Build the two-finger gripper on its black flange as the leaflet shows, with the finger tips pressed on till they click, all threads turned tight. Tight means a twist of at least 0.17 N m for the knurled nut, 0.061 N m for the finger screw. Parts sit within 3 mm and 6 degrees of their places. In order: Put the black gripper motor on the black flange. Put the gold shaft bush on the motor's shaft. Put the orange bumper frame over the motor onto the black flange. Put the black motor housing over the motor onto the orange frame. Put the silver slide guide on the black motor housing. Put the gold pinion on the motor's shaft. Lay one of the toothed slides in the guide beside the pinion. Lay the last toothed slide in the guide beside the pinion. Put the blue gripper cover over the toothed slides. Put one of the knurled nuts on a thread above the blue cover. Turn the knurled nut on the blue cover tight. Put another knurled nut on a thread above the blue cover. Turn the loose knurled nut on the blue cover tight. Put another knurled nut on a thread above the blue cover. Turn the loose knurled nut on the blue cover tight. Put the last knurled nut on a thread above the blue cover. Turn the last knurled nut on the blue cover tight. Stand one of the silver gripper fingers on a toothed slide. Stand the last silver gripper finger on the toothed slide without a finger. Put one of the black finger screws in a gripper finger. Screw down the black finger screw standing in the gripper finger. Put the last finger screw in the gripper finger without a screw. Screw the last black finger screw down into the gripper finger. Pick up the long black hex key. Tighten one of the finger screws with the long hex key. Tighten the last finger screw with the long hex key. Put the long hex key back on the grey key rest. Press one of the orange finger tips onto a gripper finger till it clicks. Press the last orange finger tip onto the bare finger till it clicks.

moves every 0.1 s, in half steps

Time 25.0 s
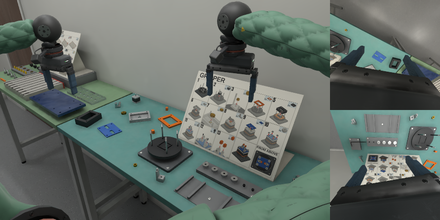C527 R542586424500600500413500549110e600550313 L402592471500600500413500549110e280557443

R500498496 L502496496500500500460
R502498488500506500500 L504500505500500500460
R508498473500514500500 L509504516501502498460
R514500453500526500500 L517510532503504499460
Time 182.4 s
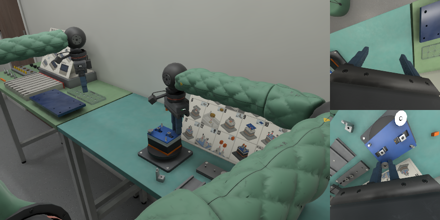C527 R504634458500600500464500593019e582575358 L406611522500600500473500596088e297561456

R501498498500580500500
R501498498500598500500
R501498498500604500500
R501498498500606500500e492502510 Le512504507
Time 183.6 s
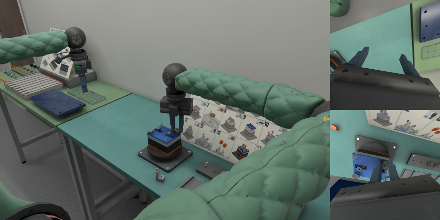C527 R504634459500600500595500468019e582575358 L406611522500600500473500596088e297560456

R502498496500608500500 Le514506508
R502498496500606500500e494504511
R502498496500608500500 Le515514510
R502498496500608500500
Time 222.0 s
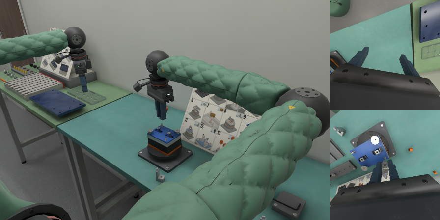C527 R490626472500600500446500584019e570574374 L406611522500600500473500596088e297561456

R499514497
R499516497
R502514496
R502510496
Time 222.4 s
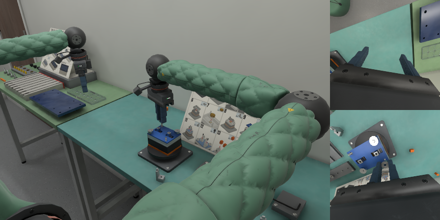C527 R490630473500600500446500584019e570576374 L406611522500600500473500596088e297561456

R500506496
R499504497
R501504498
R501502498
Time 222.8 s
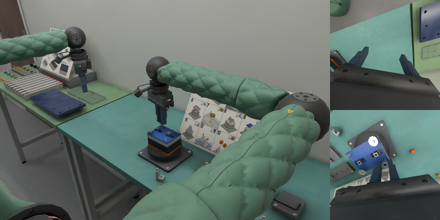C527 R490632473500600500446500584019e570577374 L406611522500600500473500596088e297561456

hold
hold
R500500496
R500504496
R501508498
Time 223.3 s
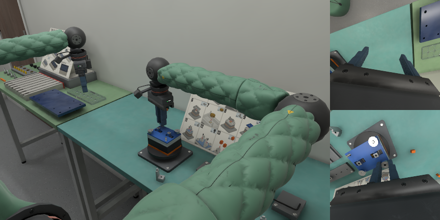C527 R490633472500600500446500584019e570578374 L406611522500600500473500596088e297561456

R501506498
hold
hold
R501500498500536500500
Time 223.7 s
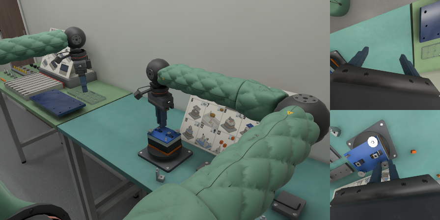C527 R490634472500600500445500584019e570578374 L406611522500600500473500596088e297561456

R501500498500576500500
R501500498500598500500
R501500498500608500500e493502508
R501500498500614500500 Le514502508
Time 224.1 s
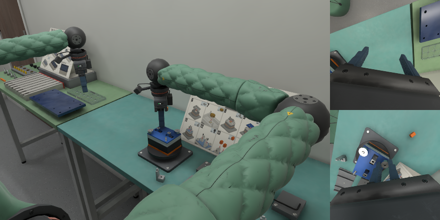C527 R490634472499600500509500600019e570578374 L406611522500600500473500596088e297562456

R501500498500612500500e491508509 Le514494508
R501500498501612498500
R501500498500614500500
R501498498500612500500
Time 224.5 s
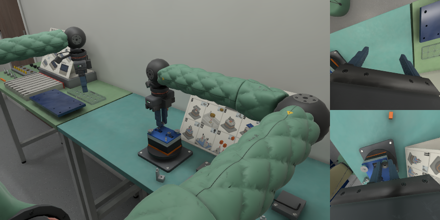C527 R490634472500600500580500560019e570578374 L406611522500600500473500596088e297561456

R501498498500612500500
R501498498500610500500
R501498498500612500500
R501498498500612500500
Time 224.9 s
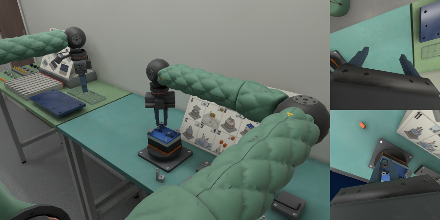C527 R490634472500600500598500482019e570579374 L406611522500600500473500596088e297561456

R501498498500612500500
R501498498500614500500
R501498498500612500500
R501498498500612500500
